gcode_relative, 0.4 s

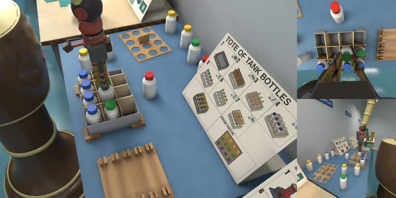R 383 -213 166, 2 0 -100, -1 -100 0, 32. Base. Camera 322 -855 777, 22 63 -75, 94 -34 0

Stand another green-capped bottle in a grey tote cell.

G91 G1 X0.3 Y-0.3 Z-32.6 A-0.3 B0.4 C0.0 S47.3
